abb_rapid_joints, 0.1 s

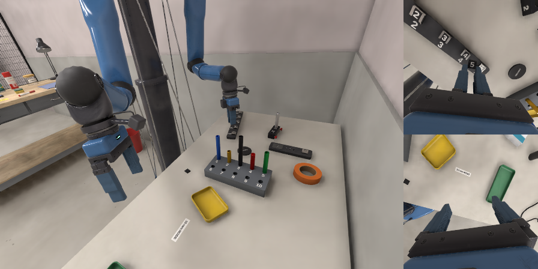R joints 28 10 106 8 -104 106, 489 -401 190, 24 2 -97, 73 -66 17, 94. L joints -13 -19 115 0 -91 -105, 329 160 67, 9 -2 -100, 88 -47 9, 17. Torso joints 803. Base. Camera 853 -452 486, -67 53 -52, 66 75 -9
T_ROB_R: MoveAbsJ [28.1,10.4,106.3,7.8,-104.5,105.6], vmax, fine, tool0;
T_ROB_R: g_MoveTo 94.0;
T_ROB_L: MoveAbsJ [-12.9,-19.4,115.4,-0.2,-90.7,-105.0], vmax, fine, tool0;
T_ROB_L: g_MoveTo 17.3;
Set_torso [803.1];
Set_base [0.0,0.0,0.0];

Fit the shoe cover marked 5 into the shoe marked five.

T_ROB_L: MoveAbsJ [-18.3,-18.3,113.3,0.4,-91.4,-117.6], vmax, fine, tool0;
T_ROB_L: g_MoveTo 0.2;
Set_base [0.0,0.2,0.0];
